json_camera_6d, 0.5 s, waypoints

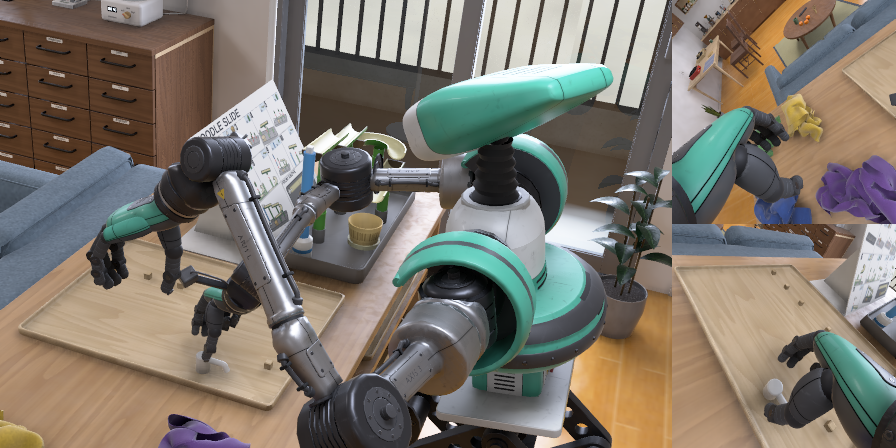R -226 200 1512, -33 86 38, -26 -47 84, 57, tips 15 10 124, 24 82 126, 6 83 125, -10 41 66, -21 39 60. L -243 68 1113, -9 87 48, 94 23 -25, 50, tips 15 -14 124, 21 -79 126, 4 -80 125, -12 -80 122, -27 -82 109. Base. Camera 975, 9 -88 -47
{"right": {"position": [-0.226, 0.200, 1.512], "rotation": [-0.907, -0.182, -0.379, -0.258, -0.473, 0.843], "gripper": 0.057, "thumb": [0.015, 0.010, 0.124], "index": [0.024, 0.082, 0.126], "middle": [0.006, 0.083, 0.125], "ring": [-0.010, 0.041, 0.066], "little": [-0.021, 0.039, 0.060]}, "left": {"position": [-0.243, 0.068, 1.113], "rotation": [0.322, -0.429, 0.844, 0.943, 0.226, -0.245], "gripper": 0.050, "thumb": [0.015, -0.014, 0.124], "index": [0.021, -0.079, 0.126], "middle": [0.004, -0.080, 0.125], "ring": [-0.012, -0.080, 0.122], "little": [-0.027, -0.082, 0.109]}, "base": [0.000, 0.000, 0.000]}

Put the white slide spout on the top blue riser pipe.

{"right": {"position": [-0.228, 0.234, 1.532], "rotation": [-0.906, -0.173, -0.387, -0.264, -0.482, 0.835], "gripper": 0.039, "thumb": [0.015, 0.019, 0.124], "index": [0.024, 0.072, 0.126], "middle": [0.006, 0.073, 0.125], "ring": [-0.010, 0.040, 0.066], "little": [-0.021, 0.039, 0.060]}, "left": {"position": [-0.243, 0.067, 1.114], "rotation": [0.322, -0.429, 0.844, 0.943, 0.226, -0.245], "gripper": 0.051, "thumb": [0.015, -0.013, 0.124], "index": [0.021, -0.079, 0.126], "middle": [0.004, -0.080, 0.125], "ring": [-0.012, -0.080, 0.122], "little": [-0.027, -0.082, 0.109]}, "base": [0.000, 0.000, 0.000]}
